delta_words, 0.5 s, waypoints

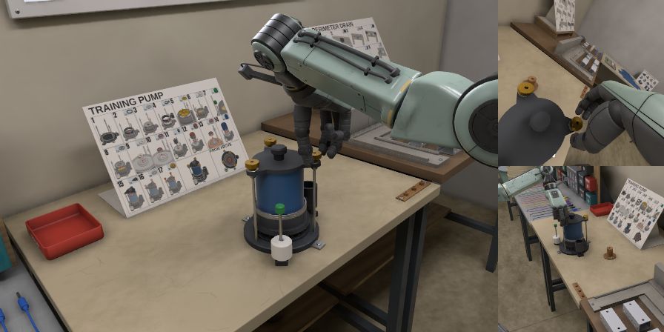R 122 313 760, 0 100 0, 75 0 66, 40, tips 17 26 149, 31 84 150, 8 85 150, -13 49 79. Base. Camera 516, -2 40 91, 100 6 0

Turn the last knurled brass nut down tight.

R left 7 up 1 away 2 tipaway 0 close 2t502501500m500500500r499500500 B500500500
